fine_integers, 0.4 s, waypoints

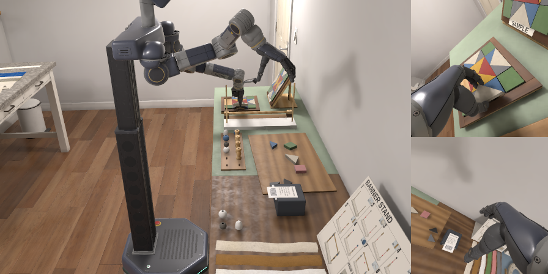R 546 -403 537, 3 0 -100, 100 -9 3, 96, tips 15 -12 123, 21 106 124, 4 106 125, -13 107 122, -28 104 102. L 469 542 60, 0 -1 -100, -1 -100 1, 38, tips 15 -20 124, 24 -72 125, 6 -73 125, -10 -43 56, -22 -41 51. Base. Camera 351 -1777 1009, -4 89 -46, 100 3 -4
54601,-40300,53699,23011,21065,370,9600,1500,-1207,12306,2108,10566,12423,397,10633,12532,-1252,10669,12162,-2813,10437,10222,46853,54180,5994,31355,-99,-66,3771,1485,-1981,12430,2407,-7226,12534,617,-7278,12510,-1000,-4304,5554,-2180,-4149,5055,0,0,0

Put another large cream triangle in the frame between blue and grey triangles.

54539,-40325,53729,22952,21113,328,9600,1492,-1200,12307,2112,10562,12425,393,10631,12533,-1256,10666,12164,-2816,10434,10224,46683,54037,5197,31328,-343,-36,2342,1527,-3086,12236,2308,-6605,12431,624,-6651,12334,-1012,-4332,5532,-2111,-4066,5111,-4,-39,-3
